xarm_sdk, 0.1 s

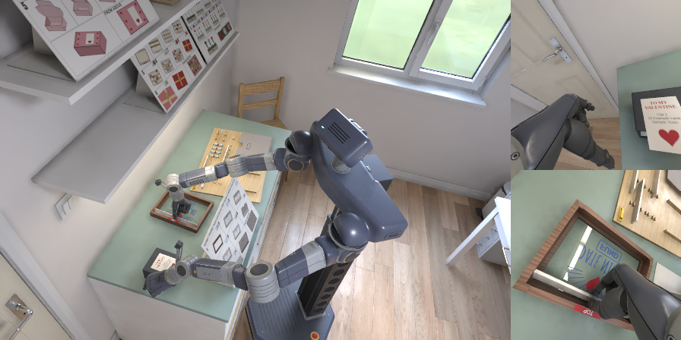R 589 -365 29, 31 41 -85, -63 -59 -51, 0, tips 14 38 125, 16 56 126, 6 45 63, -10 43 56, -22 42 51. L 692 43 143, 1 -14 -99, -100 8 -2, 64, tips 15 7 125, 15 -101 125, 6 -44 74, -9 -40 66, -21 -40 60. Base. Camera 611 697 1422, -25 -66 -70, -96 27 9
right.set_servo_cartesian([589.1, -365.1, 28.6, -149.0, 4.4, -44.2])
right.set_gripper_position(0)
right.move_thumb(14.0, 37.7, 124.8)
right.move_index(16.4, 55.7, 126.0)
right.move_middle(6.3, 44.8, 62.7)
right.move_ring(-10.0, 43.2, 55.9)
right.move_little(-21.7, 41.9, 50.8)
left.set_servo_cartesian([692.2, 43.1, 143.2, -179.0, -7.9, -94.5])
left.set_gripper_position(567)
left.move_thumb(15.0, 6.9, 124.6)
left.move_index(15.2, -100.7, 125.3)
left.move_middle(6.3, -43.6, 74.3)
left.move_ring(-9.5, -40.3, 66.5)
left.move_little(-21.2, -39.5, 59.6)
base.move(0.0, 0.0, 0.0)

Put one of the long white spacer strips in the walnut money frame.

right.set_servo_cartesian([591.4, -363.7, 32.2, -149.1, 4.3, -44.1])
right.set_gripper_position(15)
right.move_thumb(14.0, 33.7, 124.8)
right.move_index(16.4, 58.7, 126.0)
right.move_middle(6.3, 44.8, 62.6)
right.move_ring(-10.1, 43.5, 55.7)
right.move_little(-21.0, 41.1, 51.3)
left.set_servo_cartesian([692.0, 43.1, 143.3, -179.0, -7.9, -94.5])
left.set_gripper_position(563)
left.move_thumb(15.7, 6.9, 124.3)
left.move_index(15.2, -100.7, 125.5)
left.move_middle(6.3, -43.7, 74.6)
left.move_little(-21.1, -39.6, 59.7)
